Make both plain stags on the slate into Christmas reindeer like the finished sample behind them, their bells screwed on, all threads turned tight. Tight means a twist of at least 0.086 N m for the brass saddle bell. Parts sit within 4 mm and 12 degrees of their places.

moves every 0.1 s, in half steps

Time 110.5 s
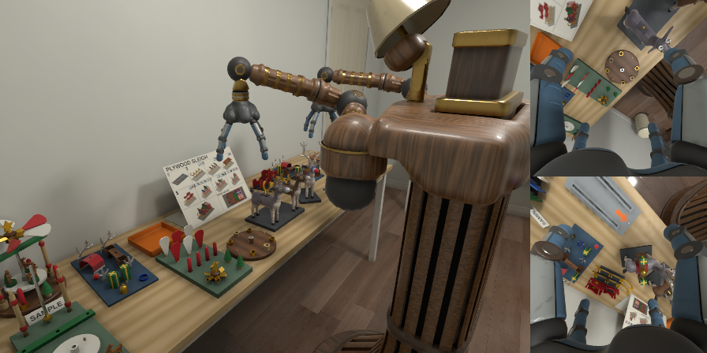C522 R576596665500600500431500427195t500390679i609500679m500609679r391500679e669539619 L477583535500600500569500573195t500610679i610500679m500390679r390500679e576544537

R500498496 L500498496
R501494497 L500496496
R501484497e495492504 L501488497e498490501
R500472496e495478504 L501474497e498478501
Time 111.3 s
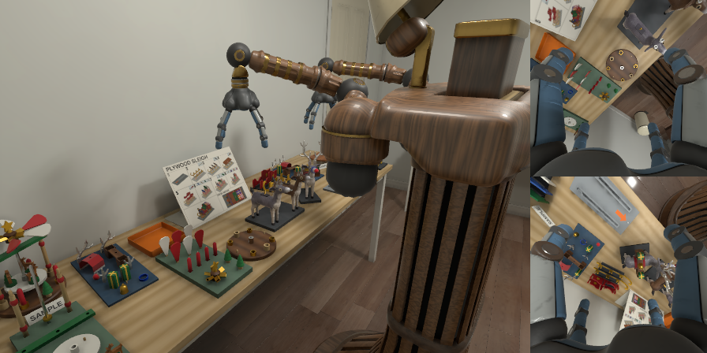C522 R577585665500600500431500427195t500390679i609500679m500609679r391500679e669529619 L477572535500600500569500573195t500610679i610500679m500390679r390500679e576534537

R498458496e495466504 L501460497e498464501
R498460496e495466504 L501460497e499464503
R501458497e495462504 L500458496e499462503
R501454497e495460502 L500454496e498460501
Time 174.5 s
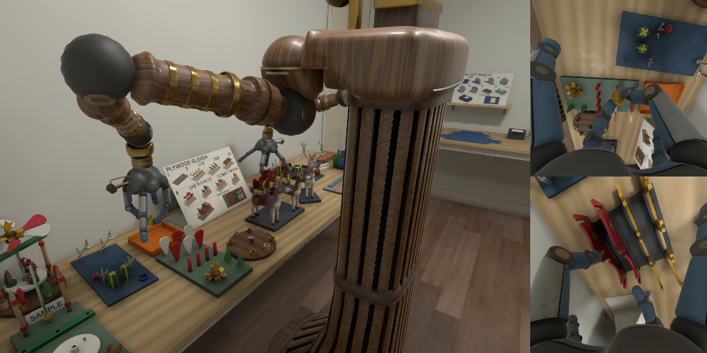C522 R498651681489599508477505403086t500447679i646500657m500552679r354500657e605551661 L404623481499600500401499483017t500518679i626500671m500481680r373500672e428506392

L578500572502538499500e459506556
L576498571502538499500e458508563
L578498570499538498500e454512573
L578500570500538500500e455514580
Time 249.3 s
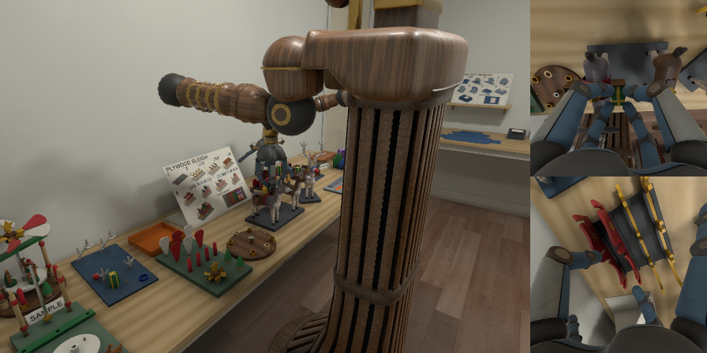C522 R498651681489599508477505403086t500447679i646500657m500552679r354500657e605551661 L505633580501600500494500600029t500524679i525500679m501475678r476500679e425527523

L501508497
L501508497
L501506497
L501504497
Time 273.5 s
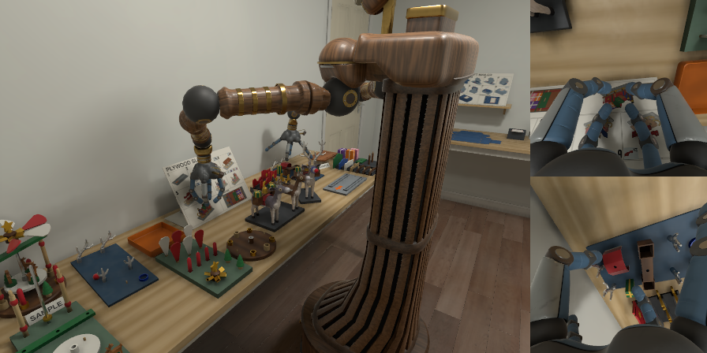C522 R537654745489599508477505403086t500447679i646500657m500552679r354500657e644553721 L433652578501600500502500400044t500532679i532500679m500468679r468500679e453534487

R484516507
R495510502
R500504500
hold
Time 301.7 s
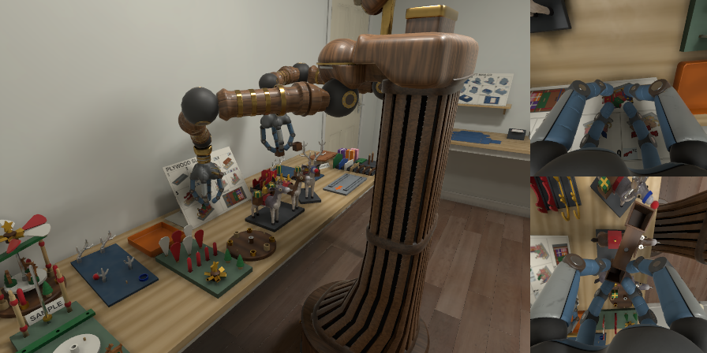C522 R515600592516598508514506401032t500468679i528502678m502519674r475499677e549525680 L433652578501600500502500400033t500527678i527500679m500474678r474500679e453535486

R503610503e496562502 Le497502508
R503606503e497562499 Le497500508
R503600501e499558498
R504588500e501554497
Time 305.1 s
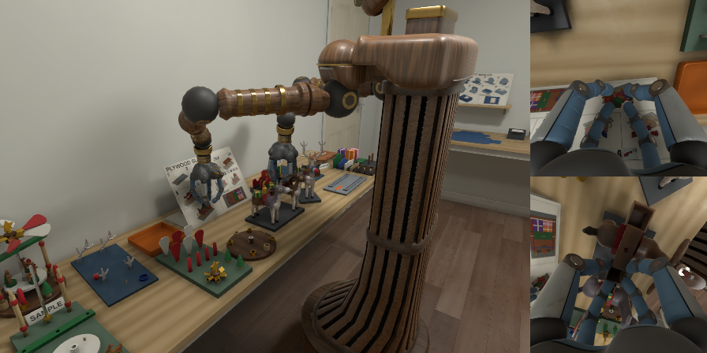C522 R516634591493600505545507411032t500468679i528503678m501519674r476500678e552541685 L433652578501600500502500400033t500527678i527500679m500474678r474500679e452534487

hold
R504502498
R504504498
R504506498
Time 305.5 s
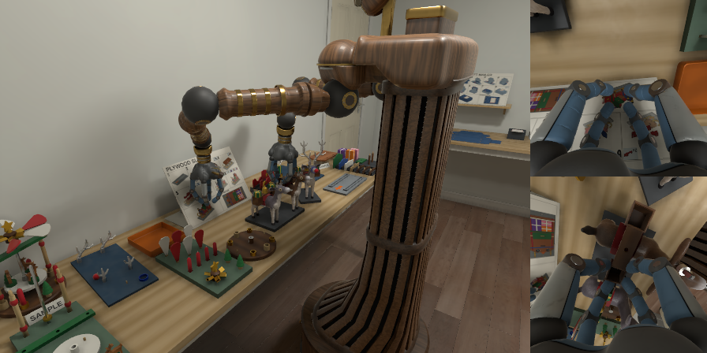C522 R517635591493600505545507411032t500468679i528503678m501519674r476500678e552541684 L433652578501600500502500400033t500527678i527500679m500474678r474500679e453534487

R503506501
R503508501
R503508501
R502508499
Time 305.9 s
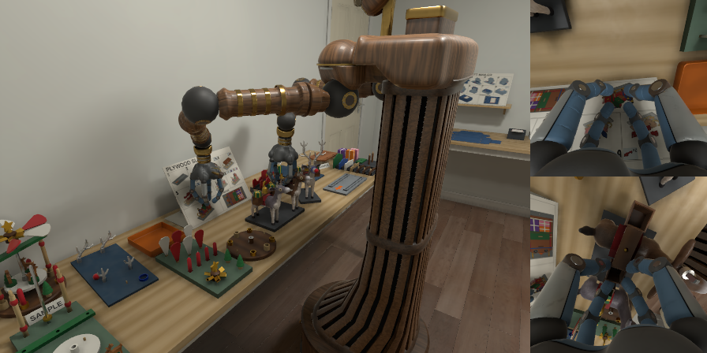C522 R517637591493600505545507411032t500468679i528503678m501519674r476500678e552542684 L433652578501600500502500400033t500527678i527500679m500474678r474500679e453534487

R502508499
R504508500
R504508500
R503506501
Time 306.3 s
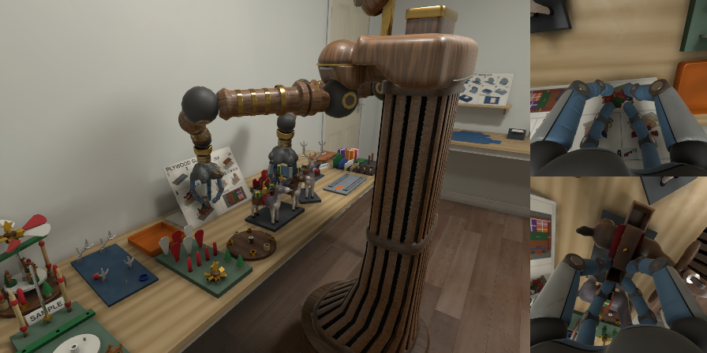C522 R517639591493600505545507411032t500468679i528502678m501519674r476500678e552544684 L433652578501600500502500400033t500527678i527500679m500474678r474500679e453534487

R503504501
hold
hold
hold
Rt501511495i490493495m499499499r503499498
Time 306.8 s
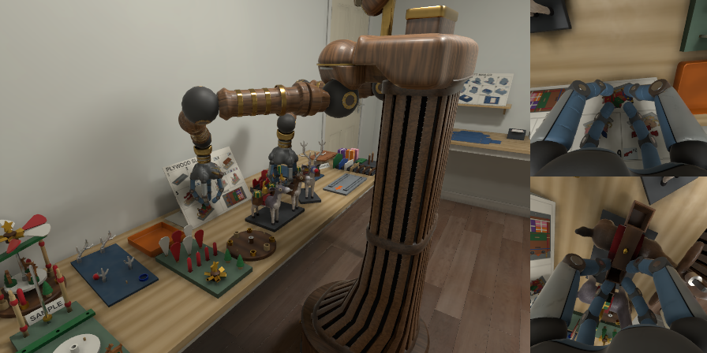C522 R517640591493600505545507411032t500468679i528502678m501519674r476500678e552544684 L433652578501600500502500400033t500527678i527500679m500474678r474500679e453534487

Rt500505498i496496498m499500499r501499499
Rt500499500i501500500m500501500r499500500
R504498498
Rt500498500i502499500m500502501r498500500
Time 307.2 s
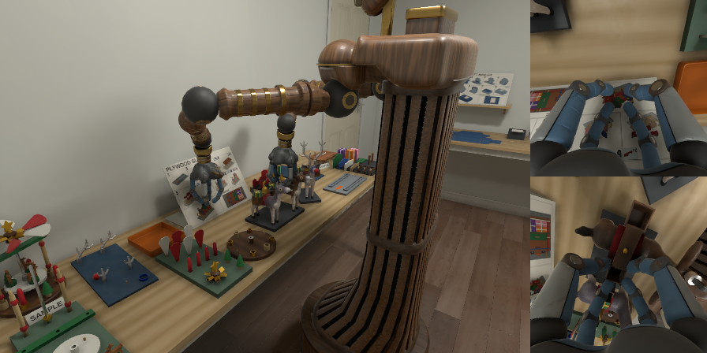C522 R517639591493600505545507411035t500466679i529503678m501520674r475500677e552544684 L433652578501600500502500400033t500527678i527500679m500474678r474500679e453534487

Ri501499500
hold
R503498501m500501500r497500501
R501496502
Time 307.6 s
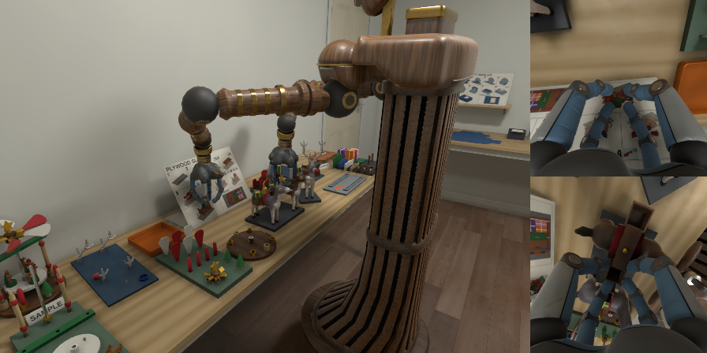C522 R517639591493600505545507411037t500465679i530503678m501522675r474499677e552544684 L433652578501600500502500400033t500527678i527500679m500474678r474500679e453534487

R501492502t500501499r497501501
R502488504
R503484503
R503482503i500499500r500499500
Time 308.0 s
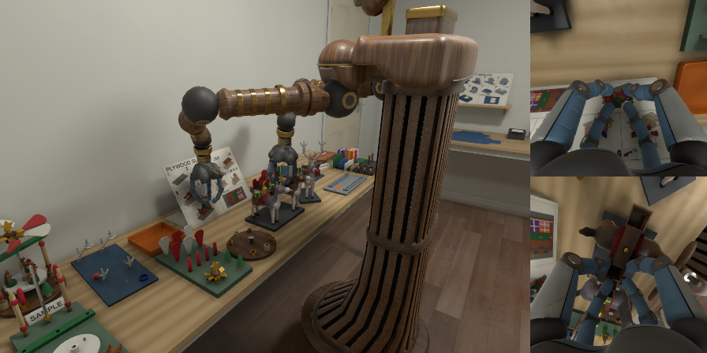C522 R516637591493600505545507411037t500465678i530503678m501522674r472500678e552543685 L433652578501600500502500400033t500527678i527500679m500474678r474500679e453534487

R503480503i501499500m500503501r498500500
R504478500t500501500i502499500m499507502r496500500
R504480500t500501501i502498501m499509504r495500501
R503484501i502498501m499508503
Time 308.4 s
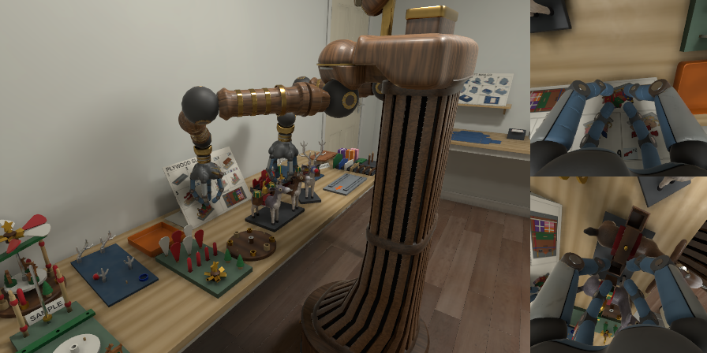C522 R517633592493600505545507411043t500466679i532501679m501529677r469500678e553541685 L433652578501600500502500400033t500527678i527500679m500474678r474500679e453534487

R503490501e499492498
Rm499503501e499494498
hold
R504498500
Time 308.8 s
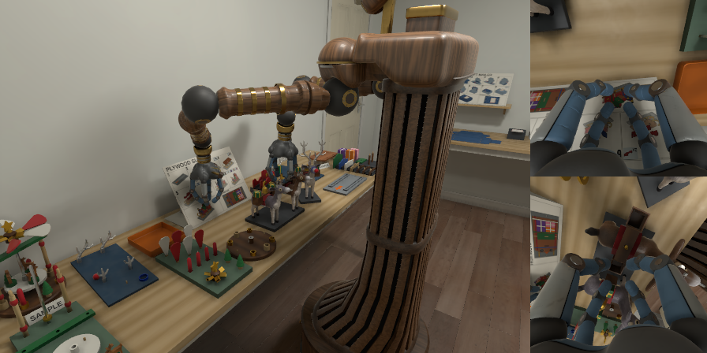C522 R517632592493600505545507411046t500466679i533500679m500532678r467500679e552539685 L433652578501600500502500400033t500527678i527500679m500474678r474500679e452534487

hold
hold
R502474499t500502500i498500500m500499500r501500500
R502446499t500505500i495500500m500496500r505500500
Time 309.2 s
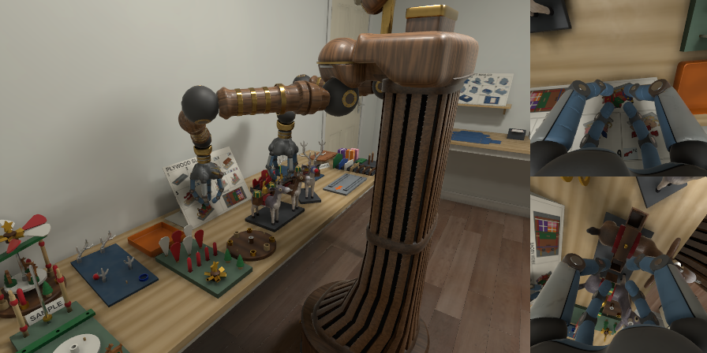C522 R517628592493600505545507411045t500468679i532500679m500532679r468500679e553538685 L433652578501600500502500400033t500527678i527500679m500474678r474500679e452534487

R502420499t500505500
R503404501t500505500i495500500m500495500r505500500e506442504
R503394503t500502499i497500499m500498499r502500499e506436504
R507392506501502497500t500505498i493500497m500493497r507500497e512438508
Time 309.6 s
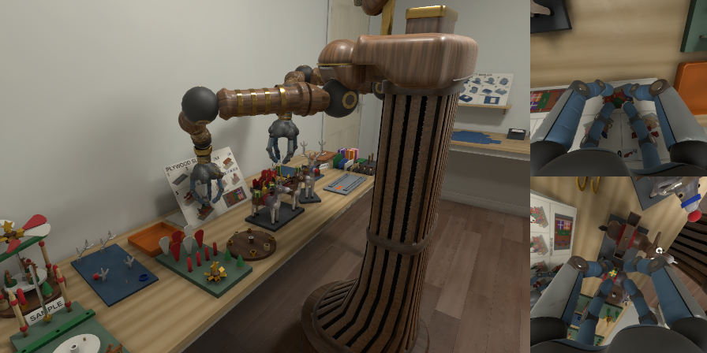C522 R517610592493600505545508411036t500473679i527500679m500528679r473500679e554526687 L433652578501600500502500400033t500527678i527500679m500474678r474500679e453534487

R513398525499512498500t500501500i498500500m500499500r501500500e527444521
R525414546499520498500t500503499i495500498m500496499r504500499e546456539
R536438571498530501500t500505498i493500497m500494497r507500497e566468554
R546468589497538499500t500499501i502500501m500501501r499500501e585482567
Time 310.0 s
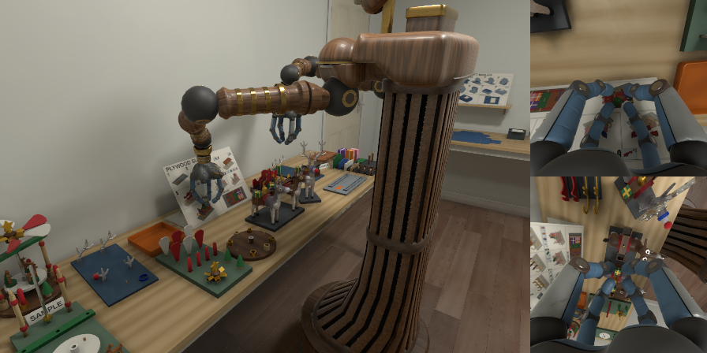C522 R522590604493600505528507404025t500478677i520500676m500522676r479500676e564515695 L433652578501600500502500400033t500527678i527500679m500474678r474500679e452534487

R549486599497542499500
R550496601499542498500i506500503
R551498598499542498500e607500562
R551500598499544498500e613498557
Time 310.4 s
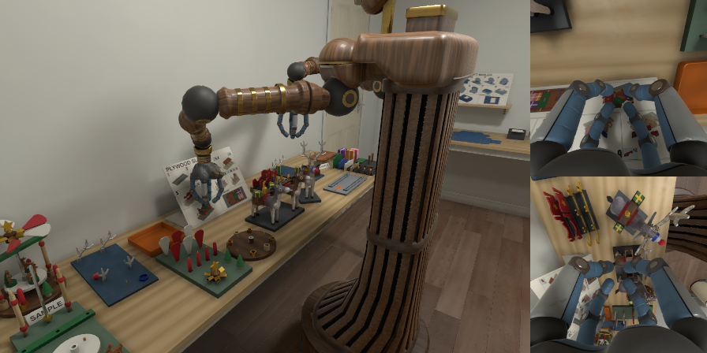C522 R533589626495600505496504400032t500474679i525500679m500526678r475500679e587514710 L433652578501600500502500400033t500527678i527500679m500474678r474500679e452534487

R551500598499544498500e617502551
R551498598499542498500e617504542
R551498598500542500500e620504534
R549500599500542500500e622504527
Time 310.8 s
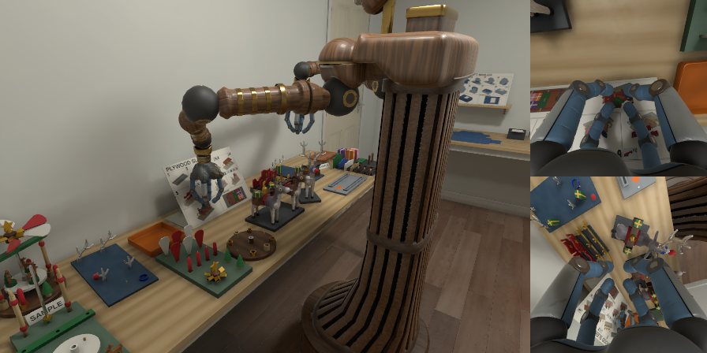C522 R544589648497600504464503407032t500474679i526500679m500526678r475500679e614515719 L433652578501600500502500400033t500527678i527500679m500474678r474500679e452534487

R549500599499542498500e617504517
R551498598499542498500e614508510
R551498598500542500500e610506501
R549498599500542500500e606506496
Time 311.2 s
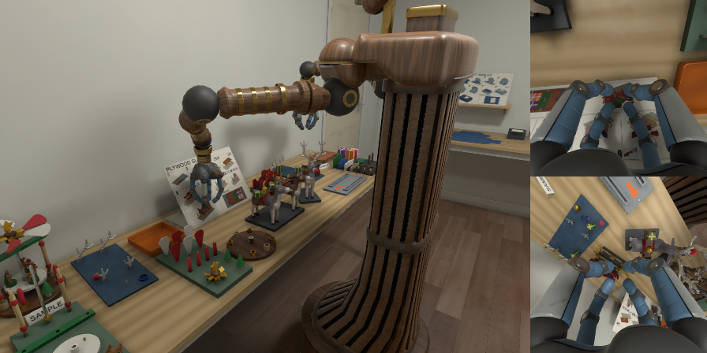C522 R553589667498600503439502420032t500474679i526500679m500526678r475500679e641516722 L433652578501600500502500400033t500527678i527500679m500474678r474500679e453534487

R548498597500542500500e597508492
R548500597500542500500e588506487
R550500596499542498500e580502484
R550498596499542498500e575500482
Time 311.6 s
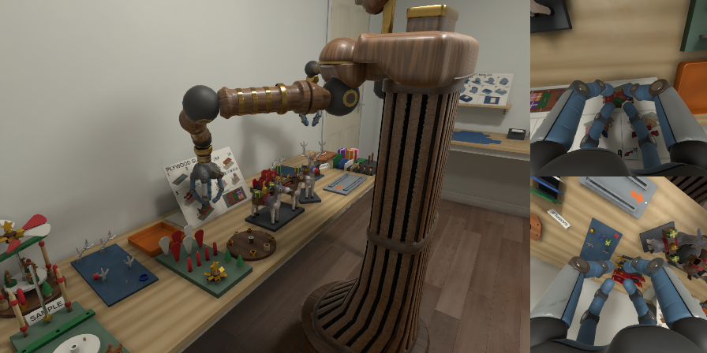C522 R563589689500600502417501444032t500474679i526500679m500526678r475500679e663518719 L433652578501600500502500400033t500527678i527500679m500474678r474500679e452534487

R550498596500542500500e570500480
R548500597500540500500e557502481
R546514593500540500500e550514484
R544532588500538500500e538522487
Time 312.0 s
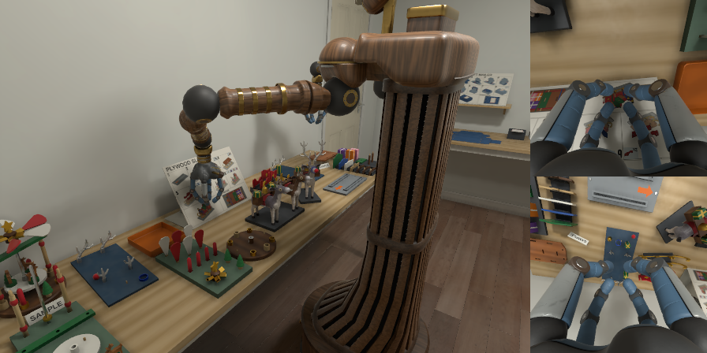C522 R574590710500600500404500473032t500474679i526500679m500526678r475500679e678519714 L433652578501600500502500400033t500527678i527500679m500474678r474500679e452534487

R535560568500530500500e524536494
R523586542500520500500e511546500
R511600519502510499500
R504606505
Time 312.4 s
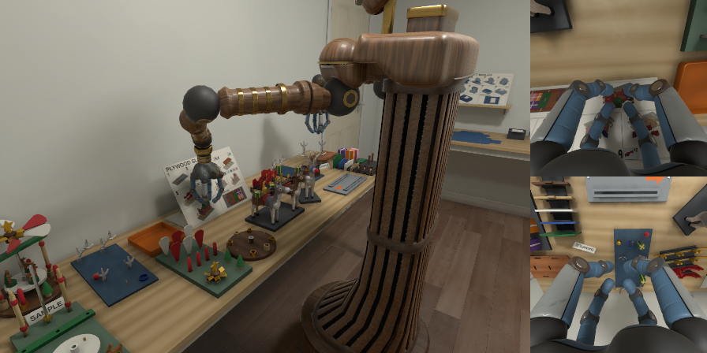C522 R579611722500600499401500490032t500474679i526500679m500526678r475500679e683529713 L433652578501600500502500400033t500527678i527500679m500474678r474500679e452534487

R500608496
R499608494e485560505
R500606496e484558503
R501606497e485562500
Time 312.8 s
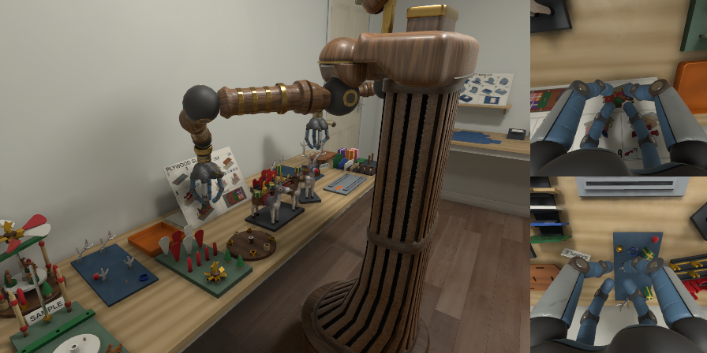C522 R579635722501600500401501490032t500474679i526500679m500526678r475500679e682543713 L433652578501600500502500400033t500527678i527500679m500474678r474500679e452534487

R500602496e488558499
R500594496
R501576497
R499554498
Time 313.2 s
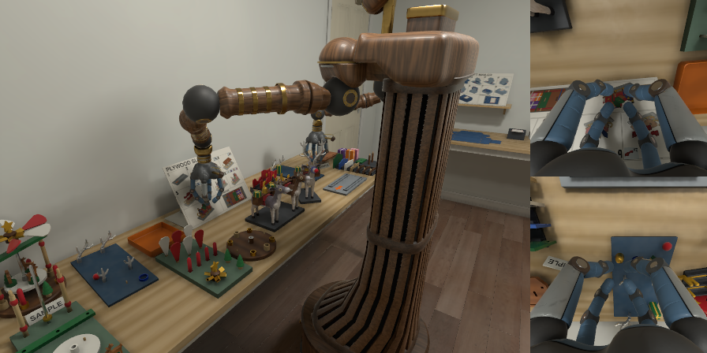C522 R579655722501600500401501489032t500474679i526500679m500526678r475500679e679555712 L433652578501600500502500400033t500527678i527500679m500474678r474500679e452534487

R501528497
hold
hold
hold
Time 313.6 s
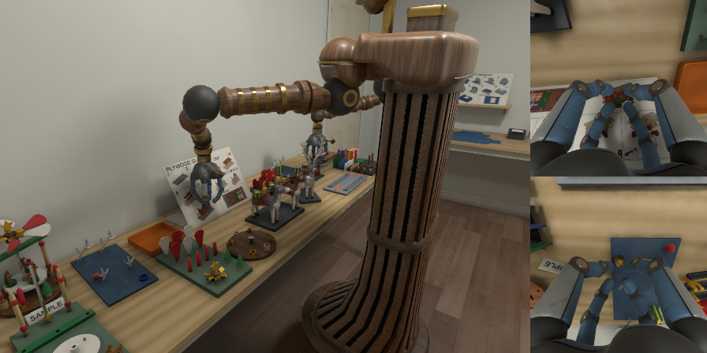C522 R579657722500600500401500489032t500474679i526500679m500526678r475500679e679557712 L433652578501600500502500400033t500527678i527500679m500474678r474500679e452534487

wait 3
R499500498
hold
R501498497
hold
R501498497
hold
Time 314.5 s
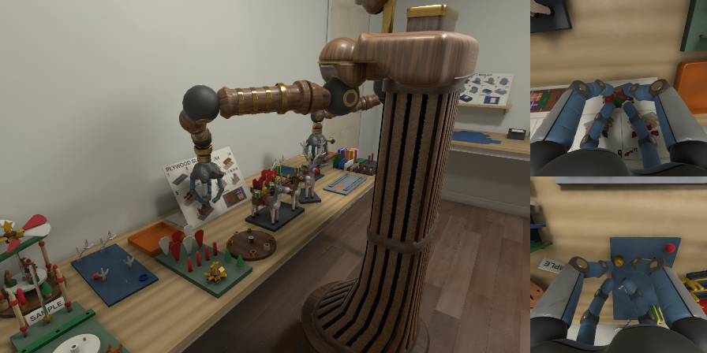C522 R579657722500600500401500489032t500474679i526500679m500526678r475500679e679557712 L433652578501600500502500400033t500527678i527500679m500474678r474500679e452534487

R501510497
R501528497
R501544497
R501552497e488526499
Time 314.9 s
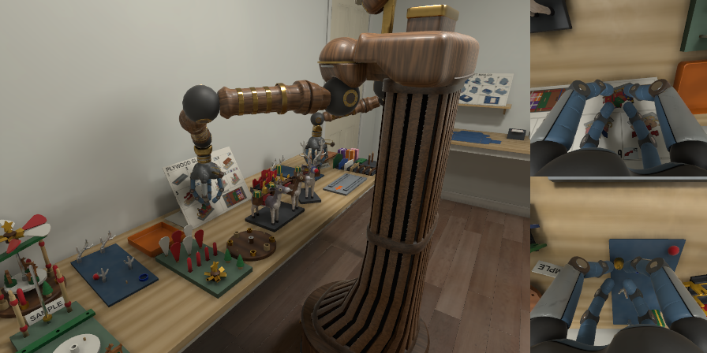C522 R579661721500600500401500489032t500474679i526500679m500526678r475500679e678561711 L433652578501600500502500400033t500527678i527500679m500474678r474500679e452534487

R501548497
R501536497501500502500
R501522497
R502508499
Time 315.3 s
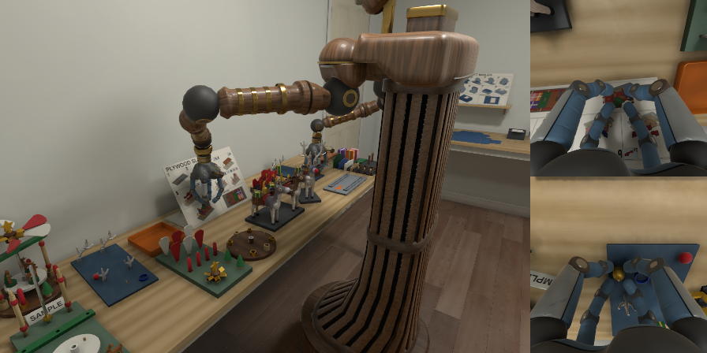C522 R579671721500600500401500489032t500474679i526500679m500526678r475500679e677565711 L433652578501600500502500400033t500527678i527500679m500474678r474500679e452534487

hold
hold
hold
Rt500506500i495500500m500496500r504500500
hold
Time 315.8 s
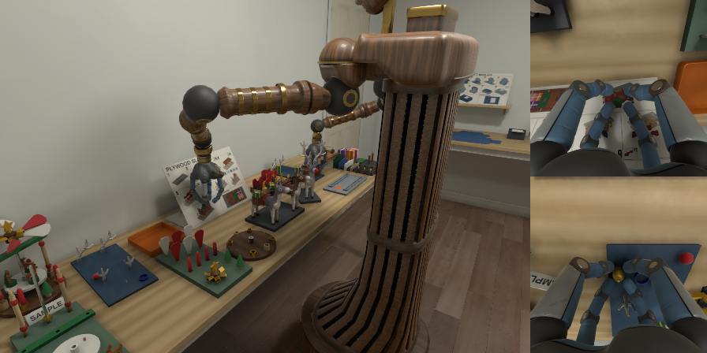C522 R579672721500600500401500489031t500475679i525500679m500526679r475500679e677566711 L433652578501600500502500400033t500527678i527500679m500474678r474500679e452534487

Rt500506500i494500500m500496500r505500500
Rt500506500i494500500m500495500r505500500
Rt500506500i494500500r505500500
Rt500501499i499500499m500495500r505500500
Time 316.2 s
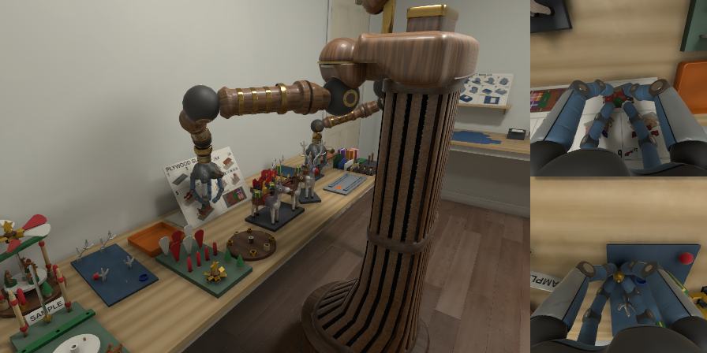C522 R579672721500600500401500489019t500482680i519500680m500521679r480500680e677565711 L433652578501600500502500400033t500527678i527500679m500474678r474500679e452534487

Rt500503498i495500497m500497498r504500498
Rt500506496i491500495m500492495r508500495
Rr507500495
Rm500493496
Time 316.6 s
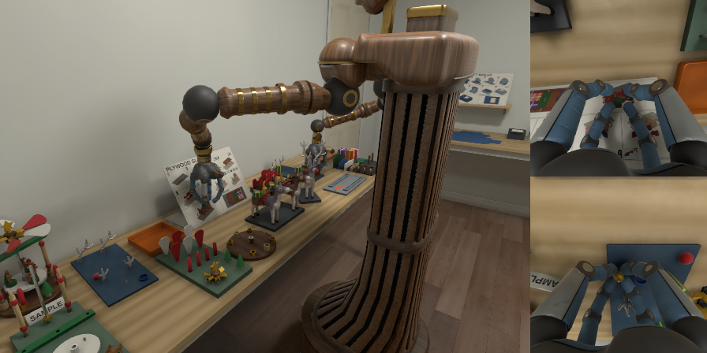C522 R579672721500600500401500489018t500482679i518500679m500520678r481500679e677566711 L433652578501600500502500400033t500527678i527500679m500474678r474500679e452534487

R501486497
R501462497
R500434500
R501412502e505450511
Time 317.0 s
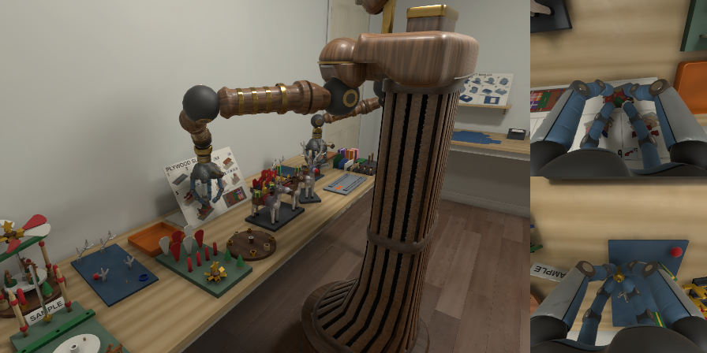C522 R579664721500600500401500489018t500482679i518500679m500520678r481500678e679562711 L433652578501600500502500400033t500527678i527500679m500474678r474500679e452534487

R501400497e505444511
R501396497t500507497i490500495m500492496r508499496e507440510
R501394497t500507496m500491495r509499495e504440509
R502392499t500508496i489500494m500490495r510499495e503438507
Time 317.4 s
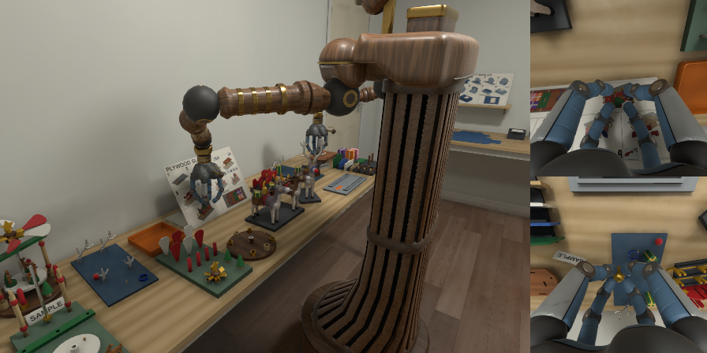C522 R579641721499600501401499489018t500483679i518500679m500520678r481500678e681548713 L433652578501600500502500400033t500527678i527500679m500474678r474500679e452534487

R502392499
R499390498
R501392497e497442503
R501392497e496436502
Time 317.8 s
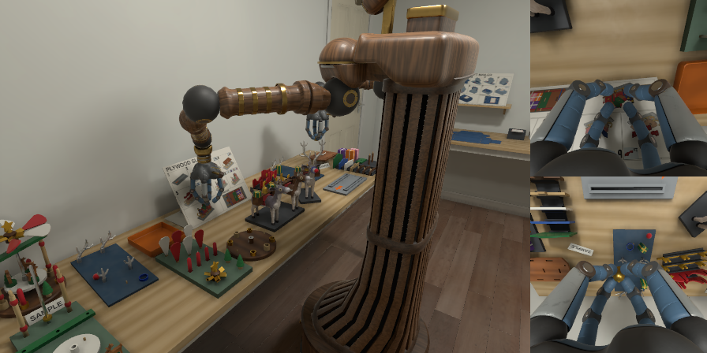C522 R579615721500600501401500489017t500483679i518500679m500520678r481500678e683535713 L433652578501600500502500400033t500527678i527500679m500474678r474500679e452534487

R496394491e490442502
R489400474e482446504
R478416451499496498500e475456509
R465440428500494500500e458468514
